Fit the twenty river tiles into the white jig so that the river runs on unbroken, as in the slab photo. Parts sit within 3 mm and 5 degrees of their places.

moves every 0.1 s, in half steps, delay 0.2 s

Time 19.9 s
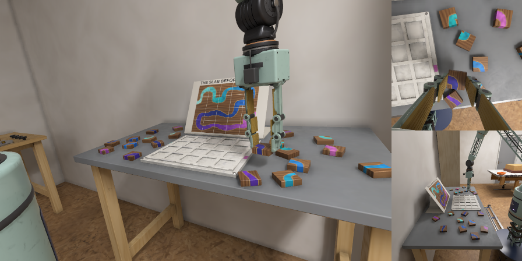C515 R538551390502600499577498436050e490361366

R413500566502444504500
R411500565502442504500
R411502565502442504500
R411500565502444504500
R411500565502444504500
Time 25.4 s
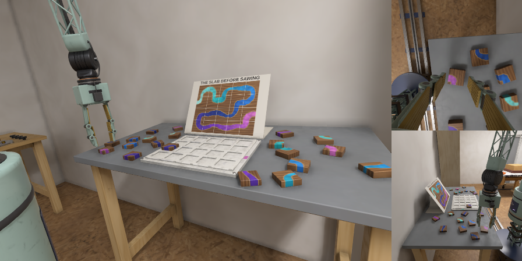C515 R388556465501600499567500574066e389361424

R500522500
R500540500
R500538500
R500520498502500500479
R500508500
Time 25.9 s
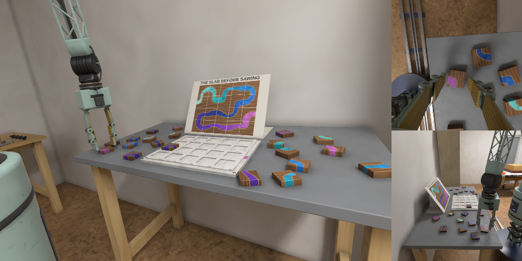C515 R388563465500600499567500574066e389366429

R500506502
hold
hold
hold
hold
R502482498500502500490
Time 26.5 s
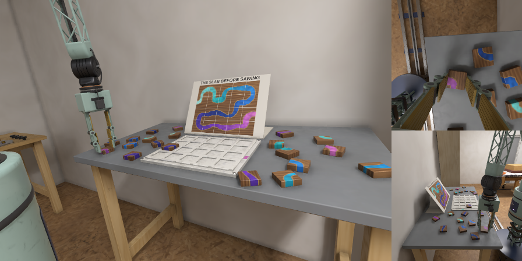C515 R388564465500600500567500574051e389367429

R504462496500504500500
R517450489500514500500
R533452482500528500500
R552462470498542502500
R567474461498552500500
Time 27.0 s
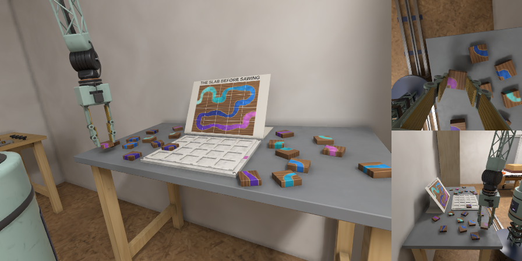C515 R392555463500600501576499566050e393359421

R582488454498558500500
R590496449498558498500
R594500447498556498500
R592500447496556498500
R592500447496558498500
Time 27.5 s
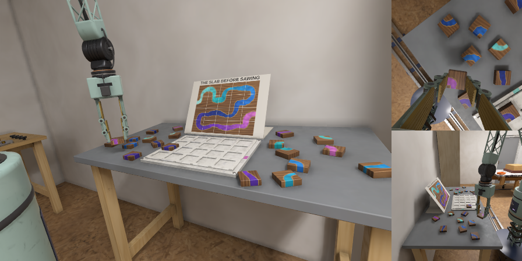C515 R414551451499600501598501518050e410354414

R592502449496558496500
R590502447496556496500
R590500447498556496500
R592500447498558496500
R592500447496558498500
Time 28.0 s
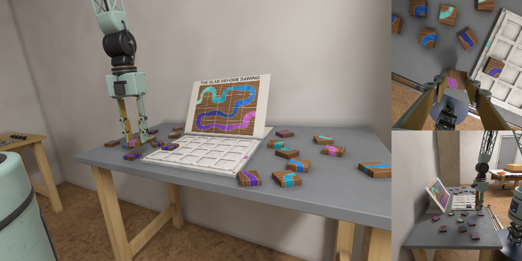C515 R439551437499600501593502464050e430352407

R592500447496558498500
R594500447496558498500
R594502447498556496500
R594502447496556496500
R592500447496558496500
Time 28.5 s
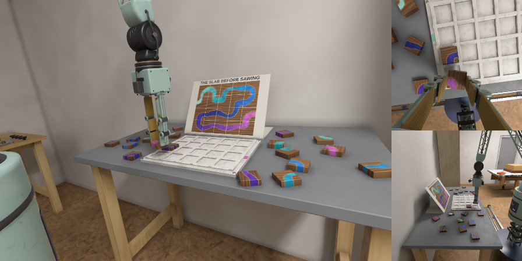C515 R465551422498600501560502420050e450352396

R592500447496558496500
R592502447496556496500
R594502447496556498500
R594500447496558498500
R592500447498558496500
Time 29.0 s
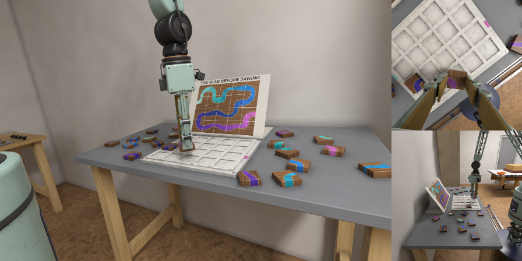C515 R490551408498600501510501401050e467353384

R586502450496558496500
R575508458496556496500
R559514468496546496500
R542520475496536496500
R527520486498522496500
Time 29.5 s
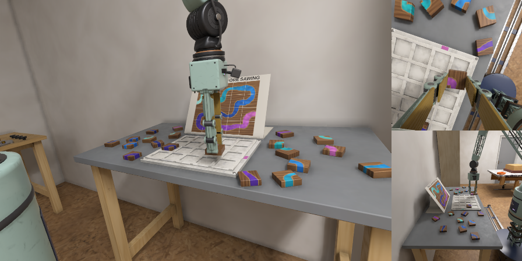C515 R511552396498600501459500409050e480356373

R512516495498508498500
R504508498498502498500
hold
hold
hold
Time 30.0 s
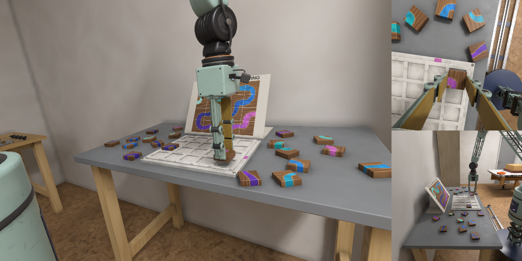C515 R515556394500600500449500414050e484359374

R498512502
R498522502
R500524502
R500516500
R500512500
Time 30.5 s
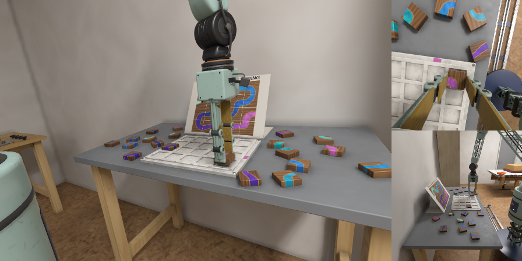C515 R515559395500600500449499414050e486362376

R500508500500500500515
hold
hold
hold
hold
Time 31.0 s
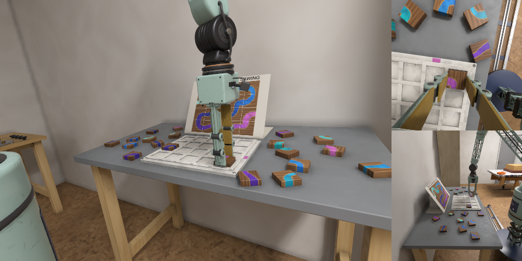C515 R515561395500600500449500414061e487363377

hold
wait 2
R500480498
R504462496500498500500
R515452487502492500500
R530460476500484500500
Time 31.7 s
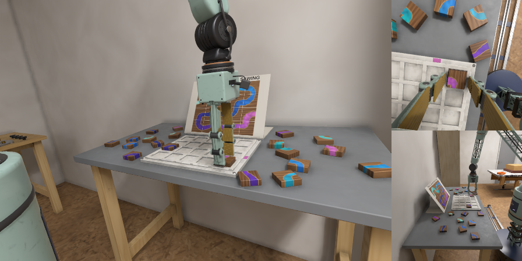C515 R515557394500600500450500413066e485360374

R545474461500474500500
R558490452500468500500
R573500441500468500500
R577502436498468500500
R581508434498466498500
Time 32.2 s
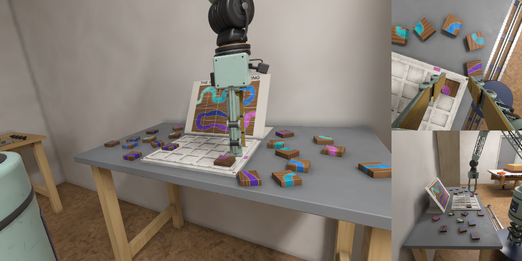C515 R528551383500600501472501404066e488357362

R577514434498466498500
R565520443498468498500
R551520456496472496500
R536518473496480496500
R521514484496488496500
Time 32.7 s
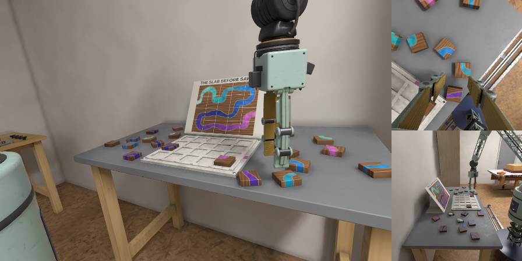C515 R547554368499600501503501400066e500363350

R509508491
R502504498498500498500
hold
hold
R500522500
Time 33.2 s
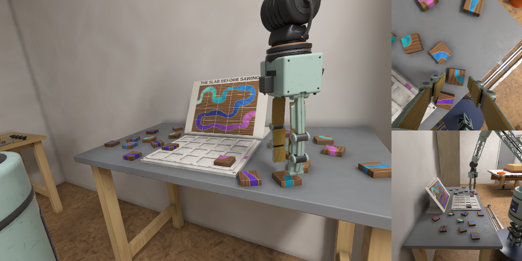C515 R550557366500600500508500400066e503365350

R500540502
R500540502
R500520500500502498479
R500508500
R500504500
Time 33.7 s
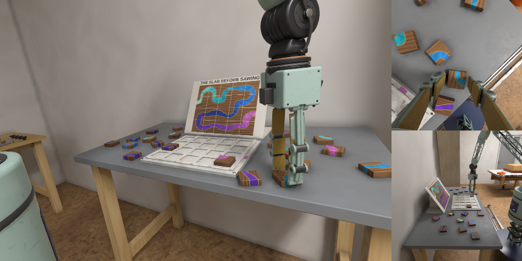C515 R550563366500600500508500400066e507370352

hold
hold
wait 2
R500500500500500500490
hold
hold
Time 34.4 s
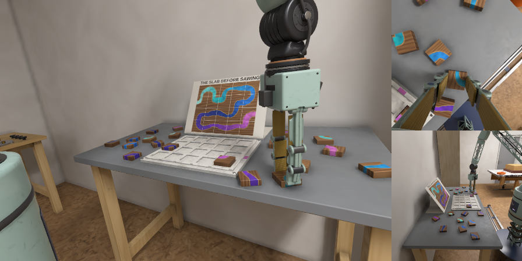C515 R550564366500600500508500400051e507370352

R500482502
R498462506
R491450517500504500500
R485452533500508502500
R476462554500512502500
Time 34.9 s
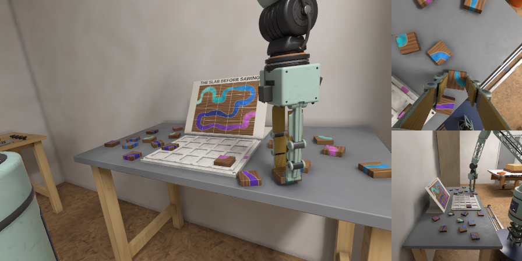C515 R550559367501600500507500400050e502365351

R470472572500516502500
R463488585500516502500
R461496593502516502500
R461500597502516500500
R459500597504516500500
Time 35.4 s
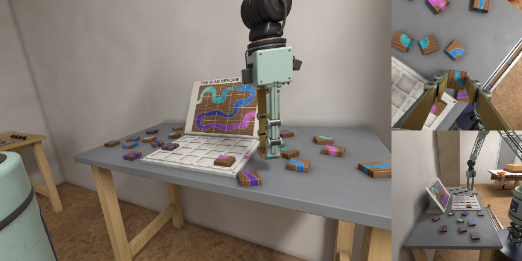C515 R542551385500600499494499400050e492361364

R459500597504516502500
R461500595504518502500
R461502595504518502500
R459502595504516500500
R459500597504516500500
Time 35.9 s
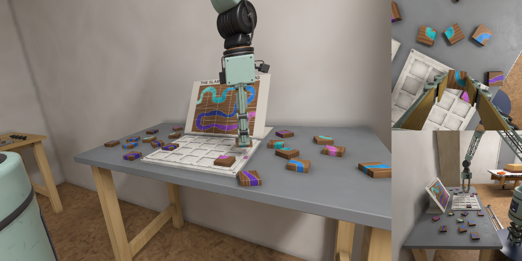C515 R530551411501600498477498403050e484363381

R459500597504516502500
R461500597504516502500
R461500595504516502500
R465504588504518500500
R468508576504518500500
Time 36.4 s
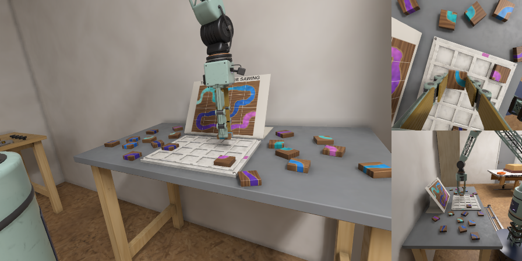C515 R519551437500600498462499408050e474366396

R475514560504514500500
R483518545504510500500
R492520525
R495516512504502502500
R498508504
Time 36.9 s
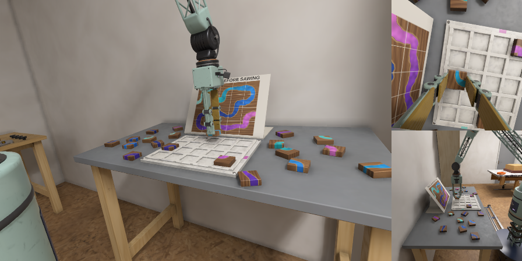C515 R512554454501600499450499413050e470371406

hold
hold
hold
R502512500
R502522500
